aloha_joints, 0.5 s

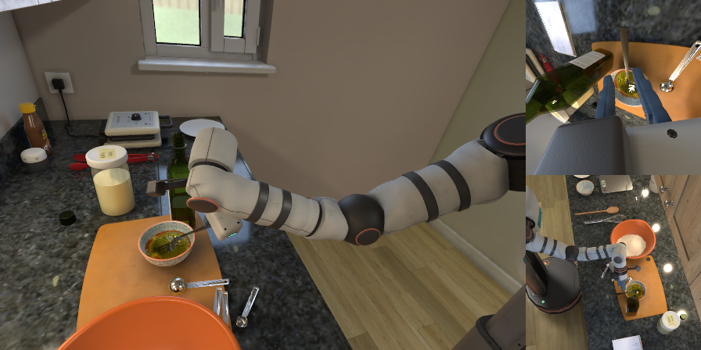R joints 51 5 60 -24 -101 143, 555 -353 141, 10 -46 -88, -42 78 -46, 30. Torso joints 870. Camera 552 118 532, -22 -82 -54, -98 19 11
[0.886, 0.093, 1.049, -0.419, -1.767, 2.492, 0.31, 0.870]

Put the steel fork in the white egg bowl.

[0.950, 0.072, 1.093, -0.453, -1.870, 2.450, 0.31, 0.870]
